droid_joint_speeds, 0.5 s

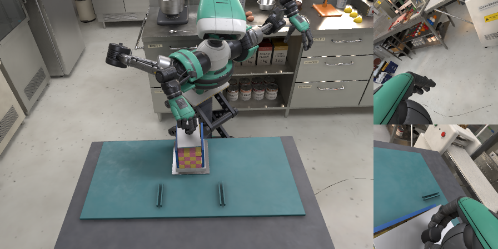R joints 70 134 -39 129 113 -59 17, 363 -431 178, 0 -1 -100, 99 -13 0, 18, tips 15 28 124, 24 62 125, 6 60 125, -10 43 56, -22 42 51. L joints 136 94 -67 134 -77 103 -139, 337 312 250, 0 0 -100, -100 0 0, 96, tips 15 12 123, 21 -106 124, 4 -106 125, -13 -107 122, -28 -104 102. Torso joints 162. Base. Camera 1005 -956 933, -58 47 -66, 66 75 -5

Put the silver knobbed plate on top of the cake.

[-0.02, -0.02, 0.03, 0.01, -0.04, -0.02, 0.09, 0.97, 0.000, 0.000, 0.000, 0.000, 0.000, 0.000, 0.000, 0.000, 0.000, 0.000, 0.000, 0.000, 0.000, 0.000, 0.000, 0.01, -0.01, 0.01, -0.01, 0.00, 0.01, 0.00, 0.00, 0.000, 0.000, 0.000, 0.000, 0.000, 0.000, 0.000, 0.000, 0.000, 0.000, 0.000, 0.000, 0.000, 0.000, 0.000, -0.003, 0.000, 0.000, 0.000]
